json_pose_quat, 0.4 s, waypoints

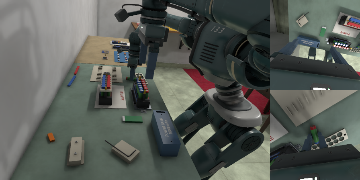R 351 -241 21, 0 0 -100, -28 -96 0, 22. L 378 175 239, 0 0 -100, 0 -100 0, 110. Base. Camera 488 665 417, -16 -87 -46, -99 12 11
{"right": {"position": [0.351, -0.241, 0.021], "rotation": [0.001, 0.990, -0.140, -0.001], "gripper": 0.022}, "left": {"position": [0.378, 0.175, 0.239], "rotation": [0.000, 1.000, 0.000, 0.000], "gripper": 0.110}, "base": [0.000, 0.000, 0.000]}

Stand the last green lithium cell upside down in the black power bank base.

{"right": {"position": [0.351, -0.242, 0.018]}}
